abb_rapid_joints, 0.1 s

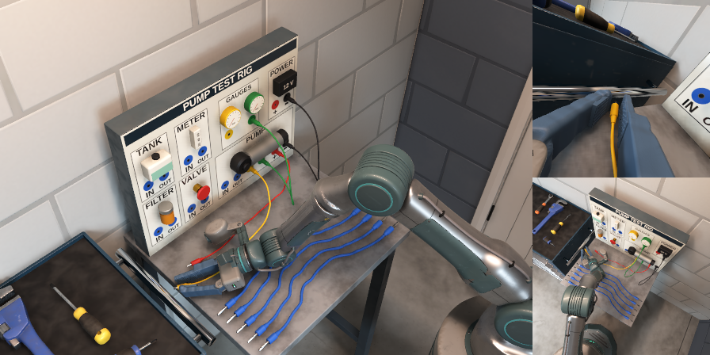R joints -25 51 102 135 52 14, 650 433 899, 48 83 -29, 87 -47 10, 17. Torso joints 134. Base. Camera -77 804 2057, 53 -47 -71, -67 -75 0
MoveAbsJ [-24.5,50.7,101.7,135.5,51.8,13.5], vmax, fine, tool0;
g_MoveTo 16.9;
Set_torso [134.4];
Set_base [0.0,0.0,0.0];

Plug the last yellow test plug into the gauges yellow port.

MoveAbsJ [-24.7,50.8,101.5,135.4,51.0,13.2], vmax, fine, tool0;
g_MoveTo 0.0;
